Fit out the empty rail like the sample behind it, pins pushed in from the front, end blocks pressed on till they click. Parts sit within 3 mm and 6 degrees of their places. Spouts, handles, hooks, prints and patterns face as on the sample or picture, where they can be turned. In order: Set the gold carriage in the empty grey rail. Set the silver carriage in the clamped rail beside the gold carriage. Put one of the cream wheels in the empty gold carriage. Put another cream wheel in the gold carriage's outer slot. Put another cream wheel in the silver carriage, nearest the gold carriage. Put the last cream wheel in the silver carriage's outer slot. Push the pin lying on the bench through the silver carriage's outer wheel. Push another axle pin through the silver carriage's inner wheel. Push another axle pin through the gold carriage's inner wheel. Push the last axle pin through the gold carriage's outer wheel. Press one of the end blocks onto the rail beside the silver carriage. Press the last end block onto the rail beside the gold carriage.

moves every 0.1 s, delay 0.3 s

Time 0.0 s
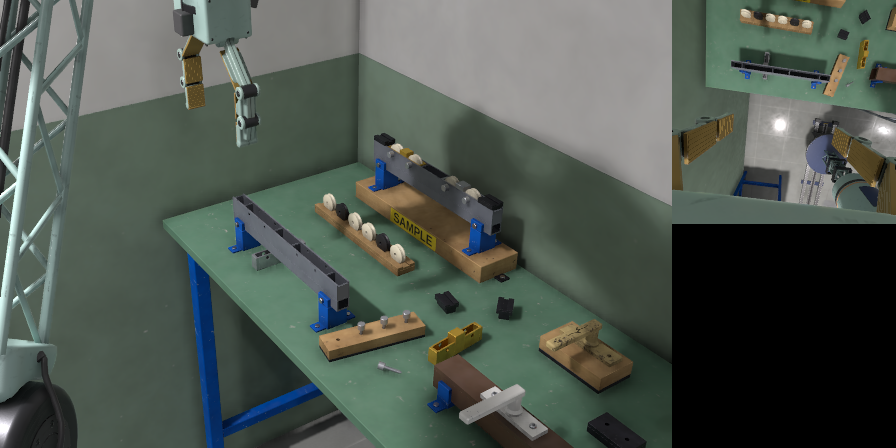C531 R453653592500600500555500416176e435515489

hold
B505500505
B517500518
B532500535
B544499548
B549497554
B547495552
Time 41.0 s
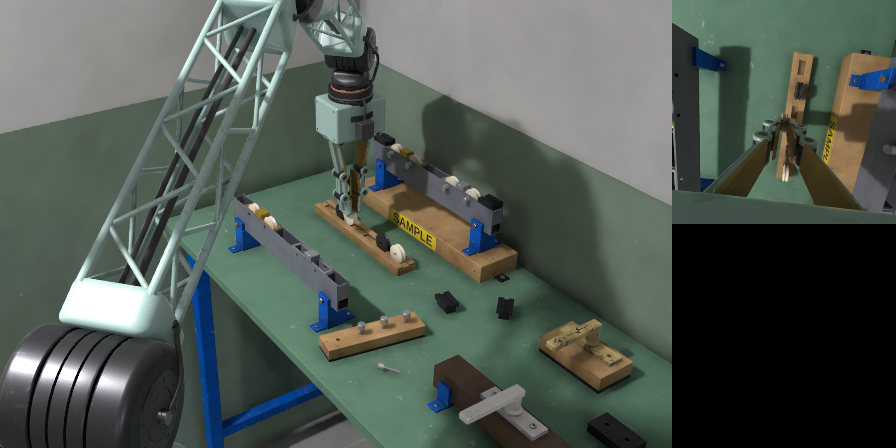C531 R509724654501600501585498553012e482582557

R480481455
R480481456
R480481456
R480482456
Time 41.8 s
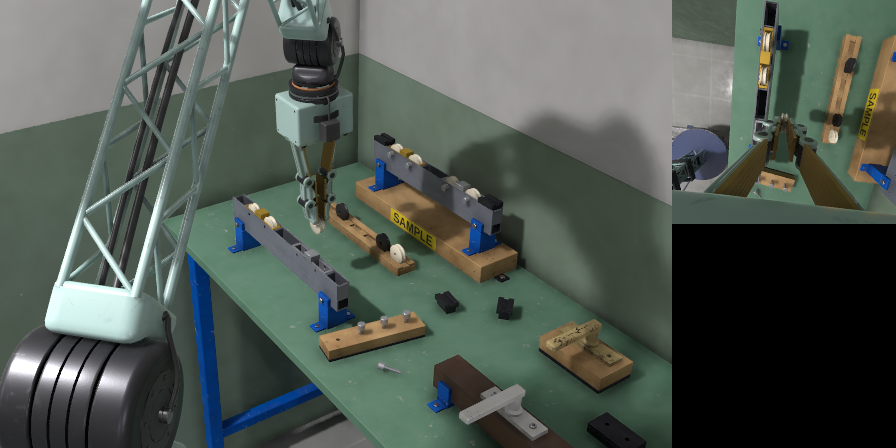C531 R492708616501600503584498554012e471542534

R496505491
R499506499
R500506501
R500504501
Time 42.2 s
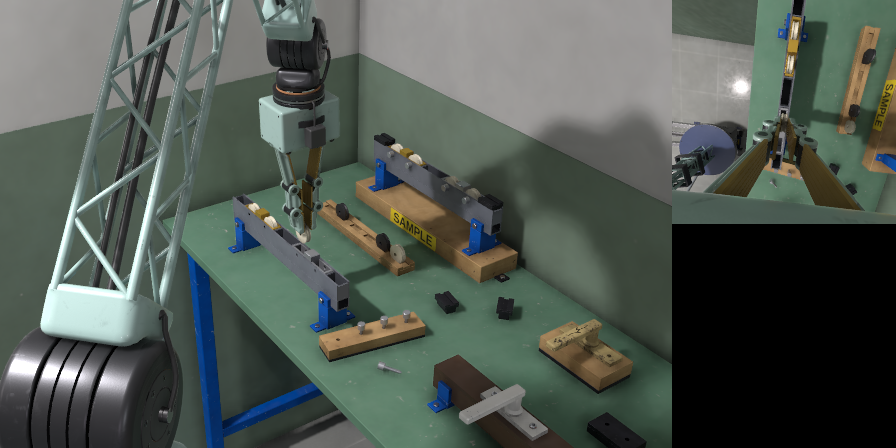C531 R487705604501600501584498554012e468533526

hold
hold
hold
R500505500
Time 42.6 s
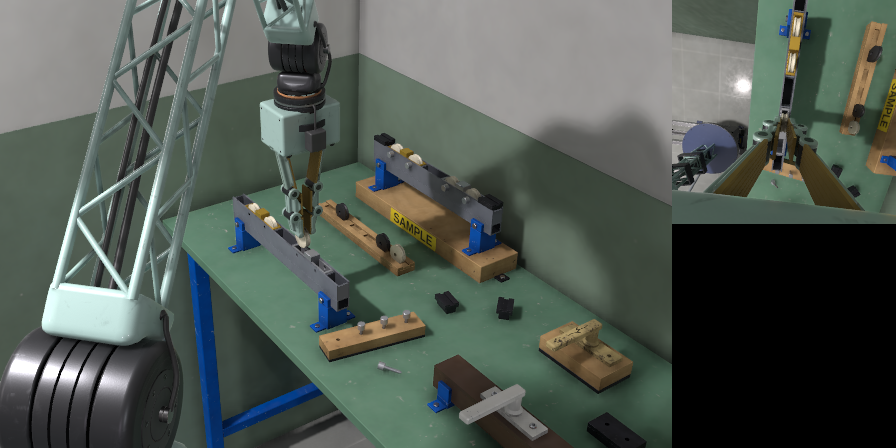C531 R487708605500600500584500554012e468535528

R500511500501500499500
R500516500
R500517499
R500515500
R500512500
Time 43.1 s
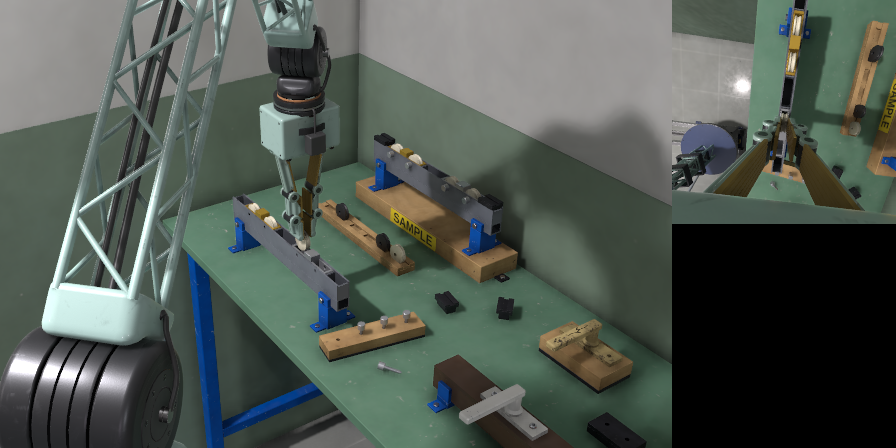C531 R487710605501600500584499554012e468536529

R500506500
hold
hold
hold
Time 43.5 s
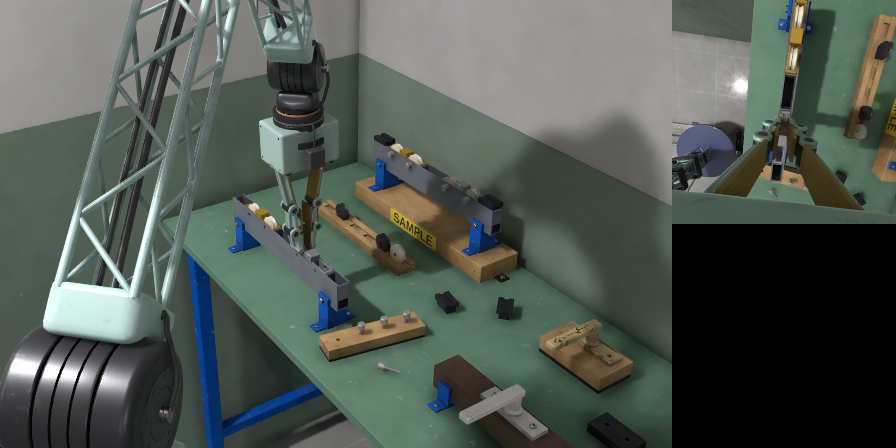C531 R487716605501600501584499554012e469540532

R500500499500500500513
hold
hold
hold
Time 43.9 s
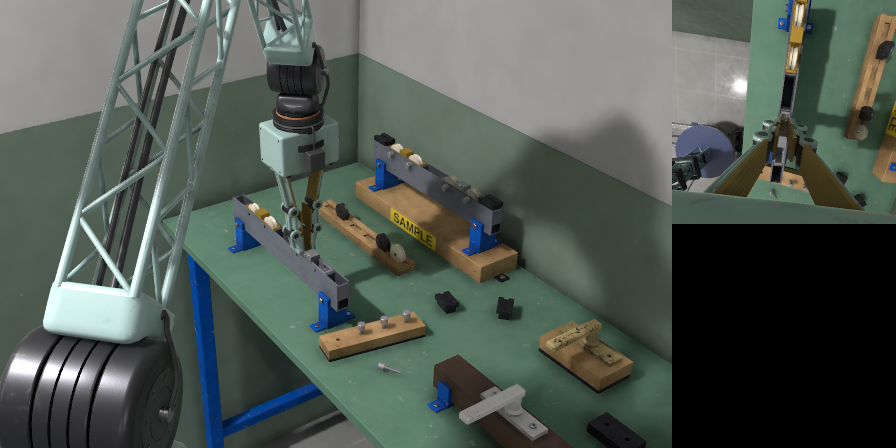C531 R487717605501600501584498554012e469540532

hold
hold
hold
hold
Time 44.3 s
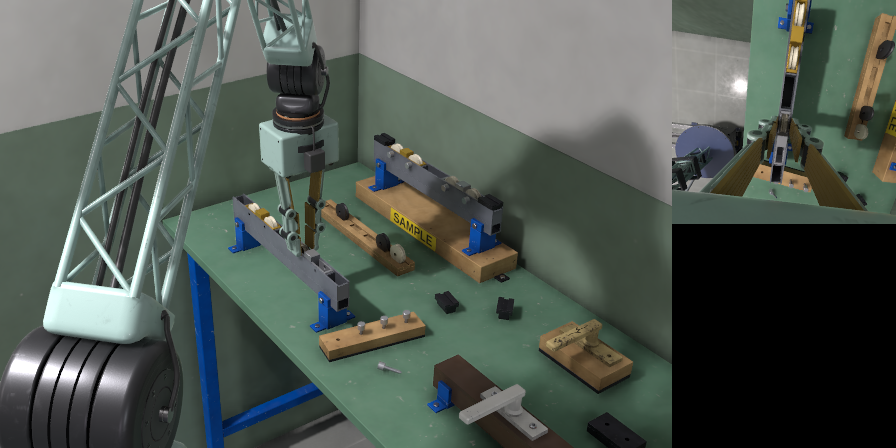C531 R487717604501600501584498554025e469540532

R500494501
R502487501
R509484505
R519487510
R531495517499500500500
R540502522499500500503
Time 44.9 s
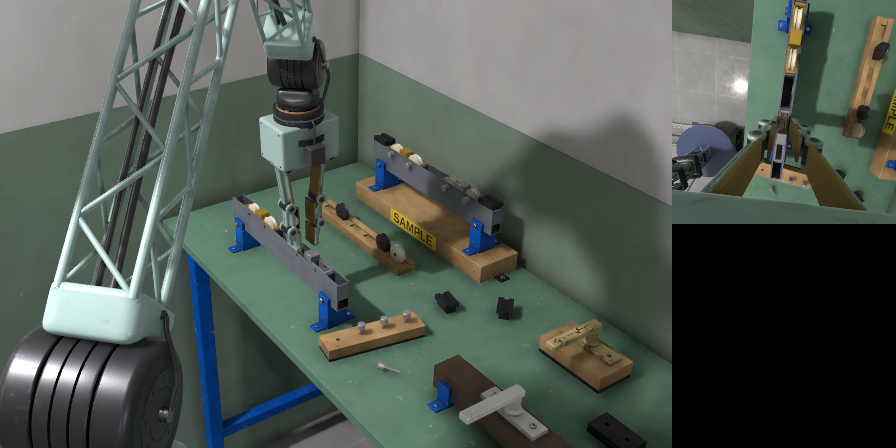C531 R487713605501600501584498554026e469538531

R545509525500500500503
R546512525501500500503
R546513525501500500503
R545514525
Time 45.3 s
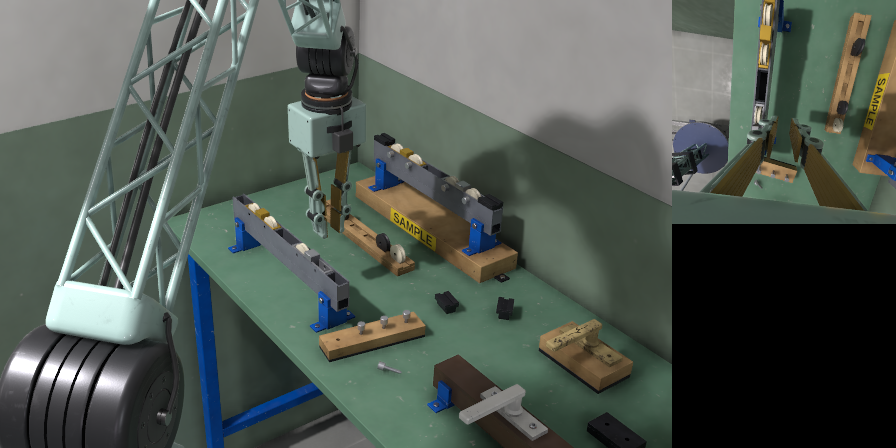C531 R501712613501600500584500554025e475542532

R544515524
R542515522
R534516519
R524516514
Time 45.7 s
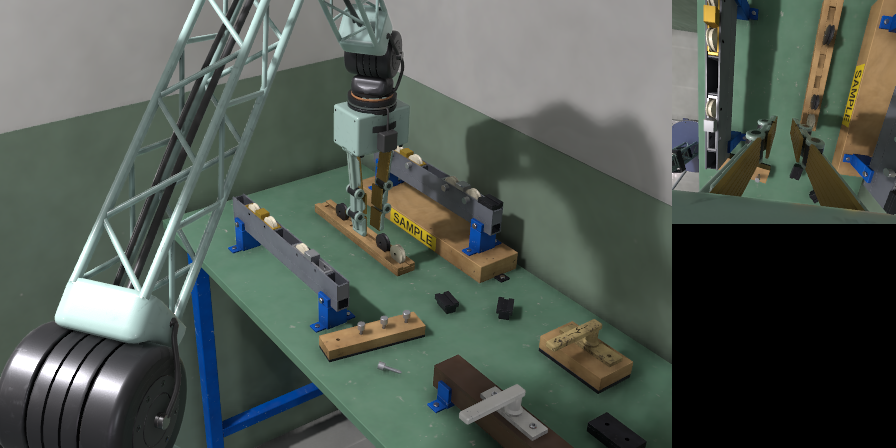C531 R521717623499600499584501554028e488555539

R512513508502501498500
R504509503
R500506500501500499500
R500505500
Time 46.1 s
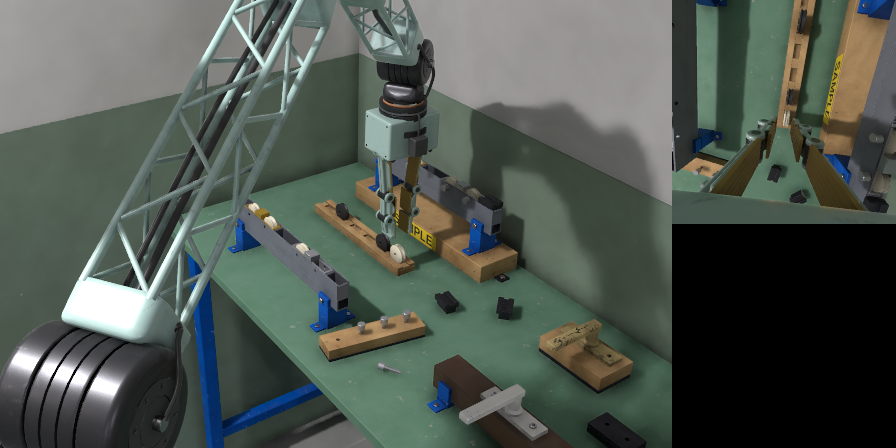C531 R534723630499600499584501554028e497567544

hold
hold
hold
R500509500
